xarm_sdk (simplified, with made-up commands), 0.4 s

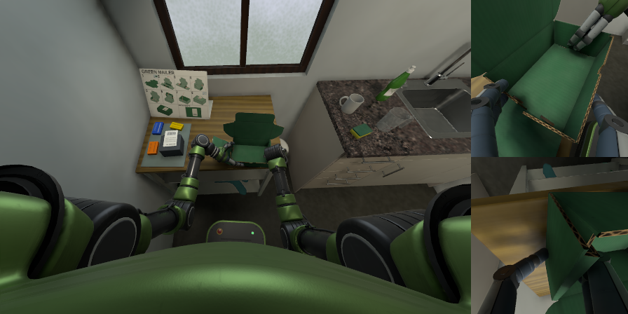R 563 -184 28, 45 20 -87, -12 98 16, 4, tips 0 -8 143, 12 14 144, -12 12 146. L 537 17 63, 40 -66 -64, -89 -45 -9, 126, tips 0 72 146, 12 -71 146, -12 -72 146. Base. Camera 96 3 864, 47 2 -88, 4 -100 0
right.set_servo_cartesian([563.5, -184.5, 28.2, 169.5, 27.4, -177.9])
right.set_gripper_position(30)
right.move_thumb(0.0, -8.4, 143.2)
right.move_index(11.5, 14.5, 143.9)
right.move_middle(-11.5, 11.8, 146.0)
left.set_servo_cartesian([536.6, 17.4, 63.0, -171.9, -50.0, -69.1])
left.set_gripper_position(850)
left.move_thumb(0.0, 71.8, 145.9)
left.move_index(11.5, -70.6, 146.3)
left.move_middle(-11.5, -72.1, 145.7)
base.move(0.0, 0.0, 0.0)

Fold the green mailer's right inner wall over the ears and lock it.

right.set_servo_cartesian([563.5, -185.7, 26.6, 169.5, 27.4, -178.0])
right.set_gripper_position(0)
right.move_thumb(0.0, -7.4, 143.2)
right.move_index(11.5, 13.5, 143.9)
right.move_middle(-11.5, 6.8, 144.0)
left.set_servo_cartesian([535.6, 16.8, 60.5, -173.3, -49.9, -67.9])
left.set_gripper_position(832)
left.move_thumb(0.0, 70.9, 145.9)
left.move_index(11.5, -70.2, 147.3)
left.move_middle(-11.5, -67.9, 147.5)
